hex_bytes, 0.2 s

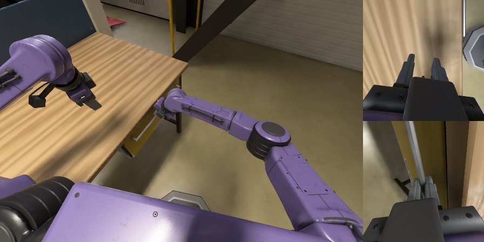R -123 609 435, -50 82 27, -72 -57 40, 12. L -307 386 330, -9 96 26, 61 26 -75, 36. Base. Head 12 57. Camera 1358, 0 84 54, 100 0 0

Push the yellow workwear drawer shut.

7FE7F87FB806807800FFF8008008008008008009F2800800800800800
